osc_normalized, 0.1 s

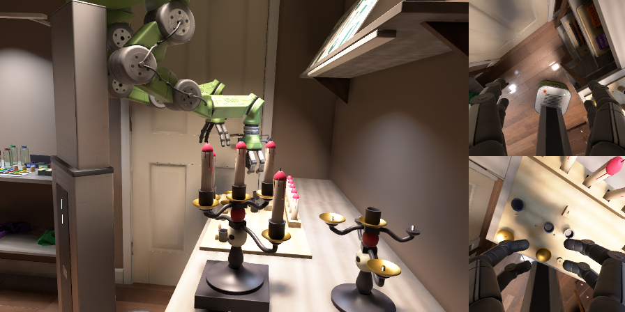R 434 -197 946, 0 -1 -100, -27 -96 1, 48, tips 19 -32 132, 18 32 131, -18 32 131, -18 -32 131. L 547 181 1011, 0 0 -100, 17 -99 0, 126, tips 18 74 147, 18 -74 147, -18 -74 147, -18 74 147. Base. Camera -405 -1074 1217, 64 75 -17, 76 -65 4

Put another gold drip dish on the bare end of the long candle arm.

[-0.097, 0.058, -0.105, 0.000, 0.000, 0.000, 0.23, 0.000, 0.000, 0.000, 0.000, 0.000, 0.000, 0.000, 0.000, 0.000, 0.000, 0.000, 0.000, 0.000, 0.000, 0.000, 0.000, 0.000, 0.000, -1.00, 0.000, 0.000, 0.000, 0.000, 0.000, 0.000, 0.000, 0.000, 0.000, 0.000, 0.000, 0.000, 0.000, 0.000, 0.000]
